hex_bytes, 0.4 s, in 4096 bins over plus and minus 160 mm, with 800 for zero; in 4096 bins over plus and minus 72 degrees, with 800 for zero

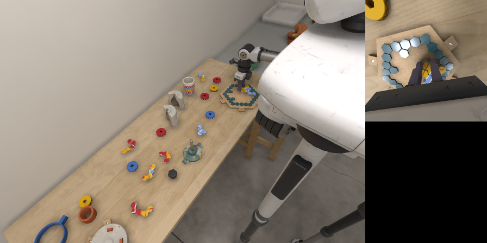R 267 772 909, -1 100 0, 62 1 78, 21. Base. Camera 1662, -7 75 66, 100 9 0

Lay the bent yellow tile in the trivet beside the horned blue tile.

7FE80477280180180EE3E800800800
